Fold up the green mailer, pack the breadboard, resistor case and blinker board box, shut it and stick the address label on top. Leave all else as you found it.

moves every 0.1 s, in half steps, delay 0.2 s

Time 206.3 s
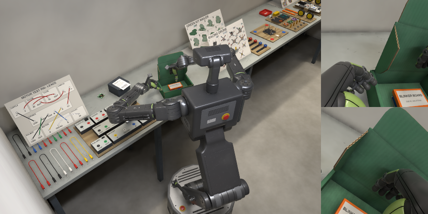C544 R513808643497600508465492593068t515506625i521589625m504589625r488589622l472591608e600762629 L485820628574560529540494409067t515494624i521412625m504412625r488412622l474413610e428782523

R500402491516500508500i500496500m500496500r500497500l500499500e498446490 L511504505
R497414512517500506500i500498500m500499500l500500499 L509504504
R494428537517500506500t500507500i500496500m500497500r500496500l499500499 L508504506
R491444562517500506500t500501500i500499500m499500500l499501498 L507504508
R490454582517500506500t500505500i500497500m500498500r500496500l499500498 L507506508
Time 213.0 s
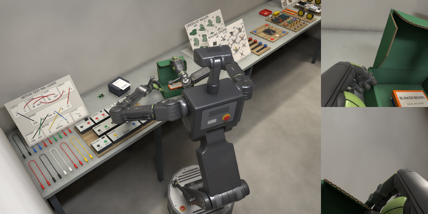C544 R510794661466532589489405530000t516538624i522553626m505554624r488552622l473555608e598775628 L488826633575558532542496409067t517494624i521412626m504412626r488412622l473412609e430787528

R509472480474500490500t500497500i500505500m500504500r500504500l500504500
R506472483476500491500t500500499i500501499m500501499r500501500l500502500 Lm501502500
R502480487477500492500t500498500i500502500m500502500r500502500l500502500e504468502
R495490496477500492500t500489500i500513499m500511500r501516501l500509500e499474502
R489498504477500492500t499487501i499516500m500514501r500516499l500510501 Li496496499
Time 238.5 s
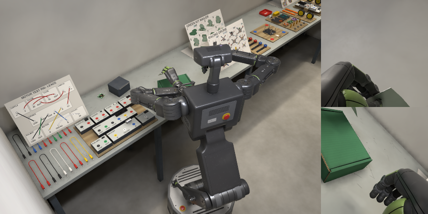C544 R575812651500600500422500562038t515521624i521574625m504575625r488576622l473578609e664768607 L503800642458543580521590463000t515455622i520445624m504442624r488444621l473443609e457793570

Ri500501500
hold
hold
hold
hold
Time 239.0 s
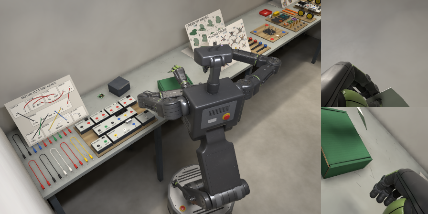C544 R576812653500600500419500558040t515519624i521574625m504574625r488575622l473577609e664768607 L517799644462537585515593466000t515455622i520445624m504442624r488444621l473443609e465802571

R499500497
L497496496
R498498495
hold
hold
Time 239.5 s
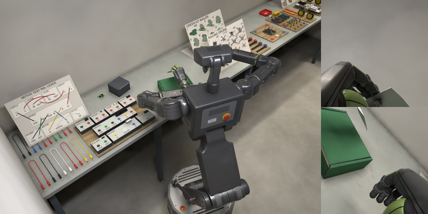C544 R576812653500600500419500558040t515519624i521574625m504574625r488575622l473577609e664768607 L516799644463537585515593466000t515455622i520445624m504442624r488444621l473443609e465802571

hold
R472496502500486500500t500501500i500499500m500499500r500499500l500499500 L499504497
R446496507500472500500r500498500l500498500 L499510497
R435496511500466500500t500505500i500497500m500498500 L496512498
R436496509500466500500t500500501i500500501m501500500e448498540 L496510498e499504497
R438496508500468500500t500506499i500497499m500498499 L497510496
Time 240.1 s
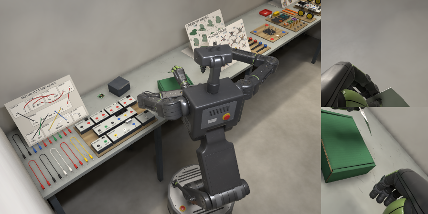C544 R571812653500600500413500550039t515520624i521574625m504574625r488574622l473576609e660769611 L516800644463537585515593466000t515455622i520445624m504442624r488444621l473443609e465803571

R438494508502468501500t499500500i500499500m500499500r500499500l500499500 L500510496
R438496508502466501500t500501500 L500510496
R438496508500466500500m500501500r500498500l500498500 L500510496
R438496508499468502500t501505500i500498500m500499500 L499510497
R438496508500468500500t500501500i500499500m500499500 L499510497
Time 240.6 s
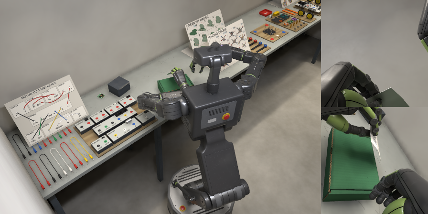C544 R554811657500600500402500520033t515523624i521571625m504572625r488573622l473575609e645769621 L516804644462537585515593466000t515455622i520445624m504442624r488444621l473443609e465804570

R438496508502468501500t500505499i500497499m500498500 L499510497
R438496508502468501500t500499500i500499500m500501500r500499500l500498500 L499510497t501493498i500508497
R438496508500468500500m500498500 L499510497
R443496508500470500500e414494513 L499508497
R463496503502480501500 L499504497
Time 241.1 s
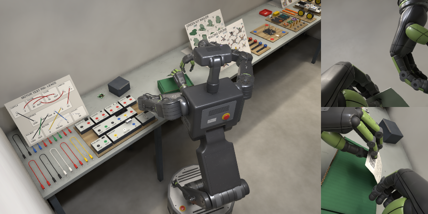C544 R537811660500600500401500489028t515527624i521569625m504571625r488571622l473573609e625771628 L516807644462537585515593466000t515456622i520445624m504442624r488444621l473443609e466806569

Rt500499500
hold
L502498496
hold
hold
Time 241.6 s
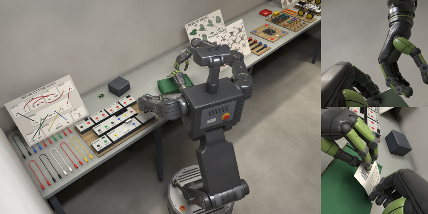C544 R529810661500600500403500474030t515525624i521569625m504569625r488570622l473572609e613770629 L516809644463537585515593466000t515456622i521445624m504442624r488444621l473443609e466807569

R498498499
R500498500
hold
hold
R484504488 L502506492
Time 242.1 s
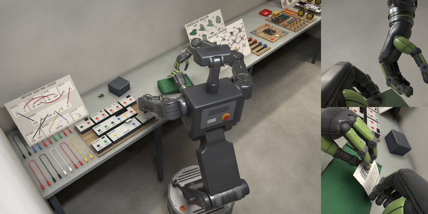C544 R529810662500600500403500474030t515524624i521569625m504569625r488570622l473572609e613770629 L516809644463537585515593466000t515456622i521445624m504442624r488444621l473443609e466807569

R466510477 L504516486
R457514473 L503522484
R458516476 L502522486
R462518478 L504522486e506524483
R461518479 L505522485e507528481
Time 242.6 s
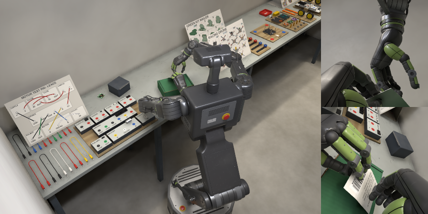C544 R522813658500600500403500474030t515524624i521569625m504569625r488570622l473572609e610772629 L517813641463537585515593466000t515456622i521445624m504442624r488444621l473443609e466809567

R462520482 L506520483
R464522483 L505518485
R475524488 L503510488
R490528493
R499528497
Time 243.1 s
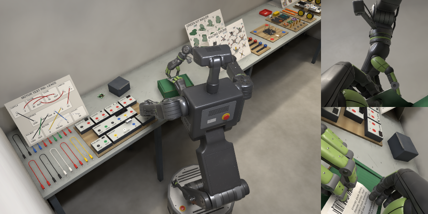C544 R512819653500600500403500474030t515524624i521569625m504569625r488570622l473572609e602775629 L518819638462537585515593466000t515456622i521445624m504442624r488444621l473443609e468814564

R501524498
R502522496e498506499
R504522497m500501501
R504528497 Lt502491497i499508497m500502500l499501500
R504532497m500502501
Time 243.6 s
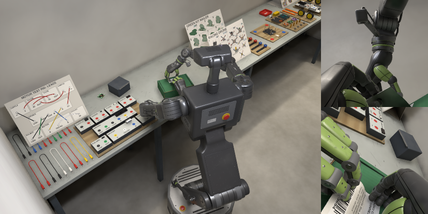C544 R511825653499600501403499474029t515524624i521568625m504568624r488570622l473572609e601777628 L518819638462537585515593466000t515456623i521446624m504443624r488444621l473443609e468815564

Ri500502501m500503502
Lt502492497i500506497l500501500
Rt500501501i500503501m500504502 L500500500t501498499i500502499m500500499l501500500
Lt500501500i500499500m500499500r500499500l500499500
Rm500505502 L501502498t500503500i500497500m500497500r500497500l500496500
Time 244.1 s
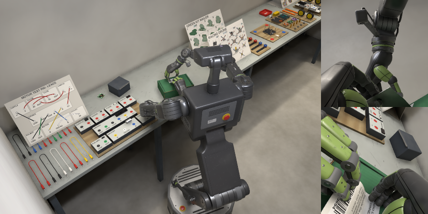C544 R511825653499600501403499475029t515523624i521567625m504567624r488570622l473572609e600777628 L518819637462537585515593466000t515456623i520446624m504443624r488444621l472445609e468814564

Rt500502500i500504500m500505502 L501502498t500501500i500499500m500499500r500499500l500498500
Rm500505502 L501502498t500503500i500498500m500497500r500497500l500497500
Rm500506502 L502502496t501509500i500494500m500494500r500494500l500492500e503512488
L503502488t501514501i500492501m500494501r500492500l500493500e504520482
L504500482t502513501m500496501r500494501l500492500e504520482
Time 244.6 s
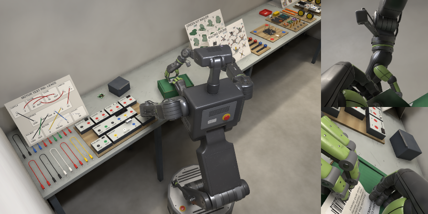C544 R511825653499600501403499475030t515524624i521570625m504568624r488570622l473572609e600777628 L518819637462537585515593466003t514460623i520443624m504440624r488442621l473441609e468815563

Ri500502501m499506503 L508496475t502511500i500494501m500496501r500495501l500494500e506524478
Rm499505502 L513490468t502507499i501495500r500496501l500495500e508526475
Rt499505499i500498500m500500501 L514484465m500497500r500497500e506520483
Rt498510498i500496499m500498500 L515480469m500498500l500498500
Rt497511498i499496499 L513484477t500498499
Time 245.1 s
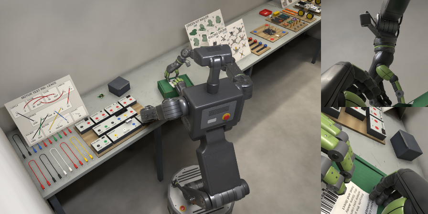C544 R511825652499600500403499474030t519524624i521570625m504569625r488570622l473572609e600777628 L519819633462537585515593466033t516481625i521433625m504433625r488433622l473430609e469821558

Rt497507499r500495500l499495500 Lt500496499
Rt497504499i499499500m500501500 Lt499494499
Lt500492499
Rl500499500 Lt500492499
Rt497503500 Lt500492499e499480521
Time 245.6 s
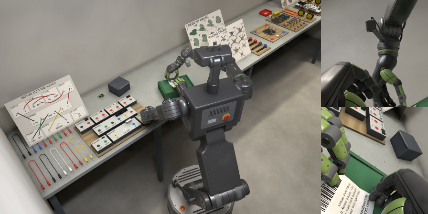C544 R511825652499600500403499474024t519528623i521568624m504567624r488566622l472567609e600778628 L520817630462537585514593466034t515481624i521432625m504432625r488432622l473429609e469822557

Lt500493499e496458542
Le497448549
Lt500495499e501448549
L501500498t500500501e504446548
L499500502498500499500t500503501e506448543
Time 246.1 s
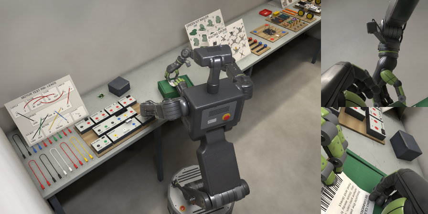C544 R511825652499600500403499475024t519529623i521568624m504568624r488565622l472567609e600778628 L521817629462537585515593466026t515472624i521432625m504432625r488432622l473429609e468815564

Rt497503500 Le505466527
hold
hold
L497500501
hold
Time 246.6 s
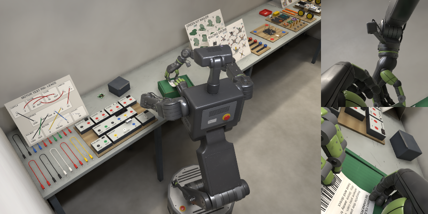C544 R511825652499600500403499475024t519529623i521568624m504568624r488565622l472567609e600778628 L521817629463537585515593466028t515474624i521432625m504432625r488432622l473429609e469805572

R505530503 L498500499t500501500i500499500m500499500r500499500l500499500
R505520503t497501500i500500501r499501500l500501500 L499494493496498498500e499508493
R504506502t497497501i500501501m500502501r499504500l500504500 L497486483493498497500t500502500i500498500m500498500r500497500l500498500e494518484
R504490502t496493501i500502501m500503501r500506500l500506500 L489476477491498496500t500502500e482516478
R505476498i500503501m500503501r500506500l500506500 L477466474489500495500t500504500i500497500m500497500r500496500l500497500e472512471
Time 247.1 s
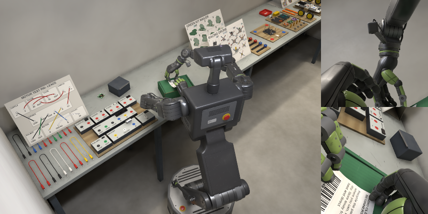C544 R511825652499600500403499474024t518530623i521569625m504568624r488566622l472567609e600777628 L521816628462539584516592464030t515475624i521431625m504431625r488431622l473428609e469805572

R511466481i500503500 L457460479489498495500e458510458
R521470459500498500500t500498500m500501500 L440462487493496497500t500505500i500495500m500495500r500496500l500495500e448510447
R527486448t500499500 L426470492493494497500e446516432
R523502451 L418480496493492497500t500504500i500496500m500496500r500496500l500496500e450522423
R515520469 L415488497493490497500t500503500i500497500m500497500r500497500l500497500e455520421
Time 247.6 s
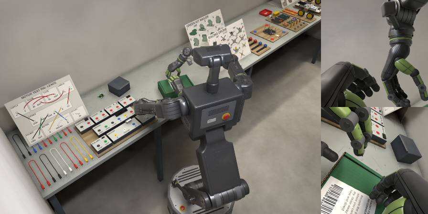C544 R514819648500600500404500474034t515523624i521572625m504571625r487572622l472574609e605775629 L510808623462549579521587456039t515480624i521426625m504426625r487426622l473424609e460809562

R506536487 L413492497493490497500t500504500i500496500m500496500r500496500l500496500e455500432
R502538496 L413494497493490497500t500504500i500496500m500496500r500496500l500496500e451478446
R501530498 L416494496494490495500t500504500i500496500m500496500r500496500l500496500e452466453
R503522499 L424492493494490495500t500504500i499497500m500497500r500496500l500497500e459466456
Rm500503501l500501500 L431492492493492497500t500504500i499497500m500497500r500497500l500497500e464468459
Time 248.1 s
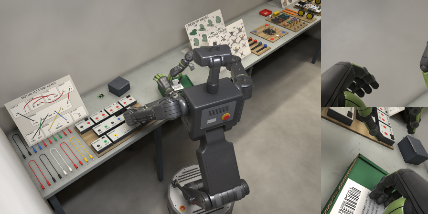C544 R516825642499600500404499474035t515521624i521572625m504570625r487572622l472574609e611777629 L486806622458556571528583451050t515486624i522421625m504420625r487420622l473418609e446810543

R503510499 L448496493495492497500e474476470
R503496499t500499500i500501500m500505501r500501500l500502500 L462496495496494498500r500499500
R504484497i500502500 L481496498
R506472492m499505501 L497498496498498499500
R515474463i500501500m499500500r500501500 L503496495
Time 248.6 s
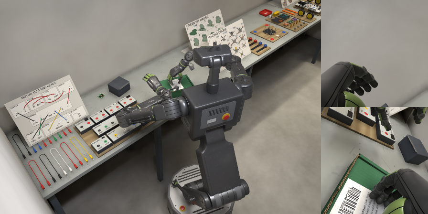C544 R517825642500600500404500474036t515521624i521573625m504573625r487573622l472575609e610777629 L471805620455561565534579449058t514490625i521417625m504417625r487417622l473414609e438802533

R525486437m500499500
R521508450i500499500
R509526482 L503498499
R501534498m500499500
R498530499
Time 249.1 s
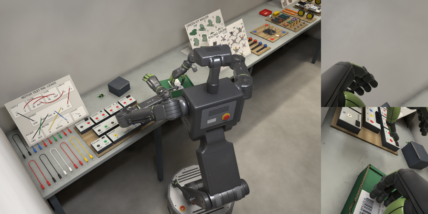C544 R520823633500600500404500474038t515520624i521573625m504574625r487574622l472576609e616776629 L471804619455562565535579449058t514490625i521417625m504417625r487416622l473414609e438802533

R503520499
Rm500502501
Rt500501501i500501500
Rt500502500i500499500m500501501
Rt500507500i500497500m500500501
Rt501510498i500495499m500498500
